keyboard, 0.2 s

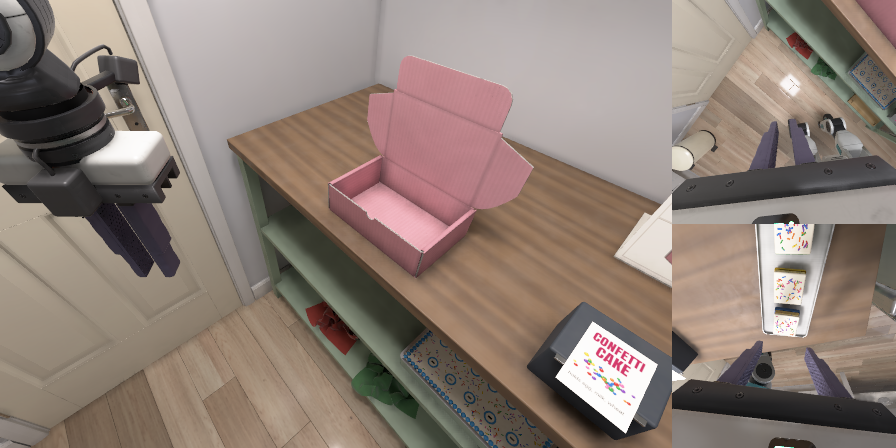R 625 366 -146, -41 90 -11, 27 0 -96, 78. L -219 304 228, 0 100 0, 100 0 0, 22. Base. Head 0 46. Camera 1342, 0 72 70, 100 0 0

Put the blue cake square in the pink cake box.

R> d1 f18 w1
